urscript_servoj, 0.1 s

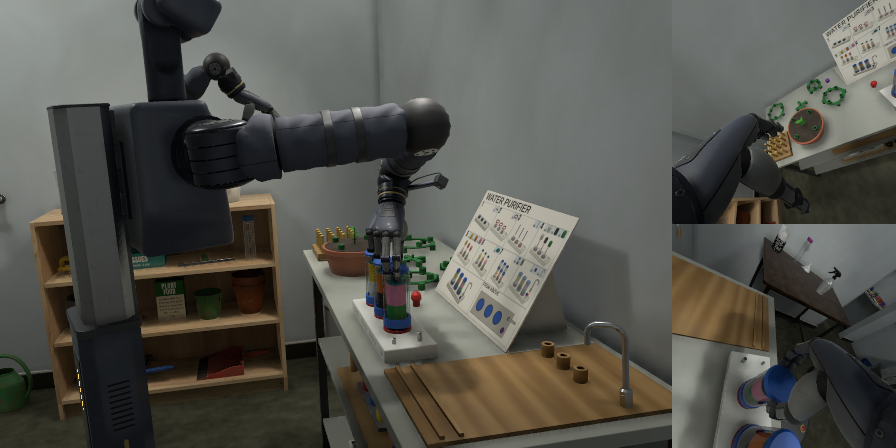R joints 96 29 -112 97 108 -105 -157, 434 -189 166, 0 0 -100, -74 -67 0, 52, tips 15 13 124, 24 80 125, 6 80 125, -10 40 66, -22 39 59. L joints 93 89 -54 121 96 -89 23, 403 378 427, 0 0 -100, -98 18 0, 96, tips 15 12 123, 21 -106 124, 4 -106 125, -13 -107 122, -28 -104 102. Torso joints 714. Base. Camera -261 -1140 502, 50 85 -20, 86 -51 -5
servoj([1.6831, 0.5032, -1.9508, 1.6925, 1.8928, -1.8343, -2.7315]) # right
rq_move(117) # right
set_thumb([0.015, 0.013, 0.124]) # right
set_index([0.024, 0.080, 0.125]) # right
set_middle([0.006, 0.080, 0.125]) # right
set_ring([-0.010, 0.040, 0.066]) # right
set_little([-0.022, 0.039, 0.059]) # right
servoj([1.6175, 1.5575, -0.9353, 2.1059, 1.6760, -1.5574, 0.4024]) # left
rq_move(0) # left
set_thumb([0.015, 0.012, 0.123]) # left
set_index([0.021, -0.106, 0.124]) # left
set_middle([0.004, -0.106, 0.125]) # left
set_ring([-0.013, -0.107, 0.122]) # left
set_little([-0.028, -0.104, 0.102]) # left
set_torso([0.714])
set_base([0.000, 0.000, 0.0000])

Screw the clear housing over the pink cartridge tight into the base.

servoj([1.6742, 0.5090, -1.9455, 1.6766, 1.9135, -1.8267, -2.6913]) # right
rq_move(160) # right
set_thumb([0.016, 0.026, 0.123]) # right
set_index([0.023, 0.075, 0.125]) # right
set_middle([0.006, 0.074, 0.124]) # right
set_ring([-0.010, 0.040, 0.063]) # right
set_little([-0.021, 0.039, 0.057]) # right
